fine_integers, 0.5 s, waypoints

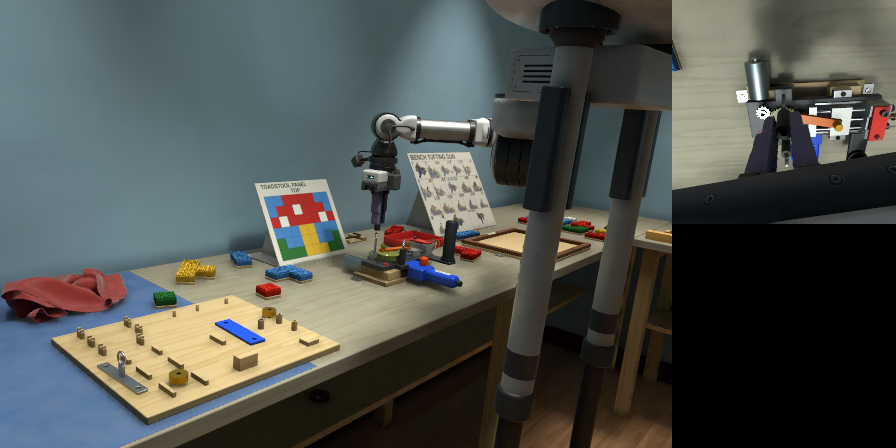R 642 -72 140, 0 0 -100, 25 -97 0, 14. Base. Camera -254 925 397, 71 -68 -20, -68 -73 7
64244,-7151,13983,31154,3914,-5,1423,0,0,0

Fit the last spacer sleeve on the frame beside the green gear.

64344,-7131,12833,31154,3912,13,22,1,2,1
